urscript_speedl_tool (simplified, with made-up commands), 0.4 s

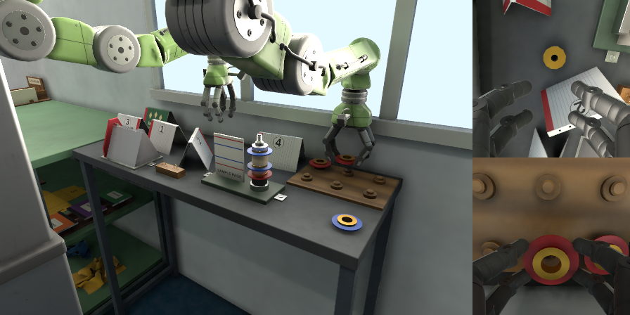R 285 332 779, 0 100 0, -83 0 56, 45, tips 19 -30 146, 18 30 146, -18 31 146, -18 -31 147. L -55 249 941, 0 100 0, -49 0 -87, 41, tips 19 28 147, 18 -28 147, -18 -28 147, -18 28 147. Base. Camera 384, -1 38 92, 100 3 0

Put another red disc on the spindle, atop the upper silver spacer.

right: speedl(in_tool([0.115, 0.102, -0.123, 0.00, 0.00, -0.61]), a=5)
right: rq_move(194)
right: set_thumb([0.000, 0.000, 0.000])
right: set_index([0.000, 0.000, 0.000])
right: set_middle([0.000, 0.000, 0.000])
right: set_ring([0.000, 0.000, 0.000])
left: speedl(in_tool([0.000, 0.000, 0.000, 0.00, 0.00, 0.00]), a=5)
left: rq_move(172)
left: set_thumb([0.000, 0.000, 0.000])
left: set_index([0.000, 0.000, 0.000])
left: set_middle([0.000, 0.000, 0.000])
left: set_ring([0.000, 0.000, 0.000])
set_base([0.000, 0.000, 0.000])
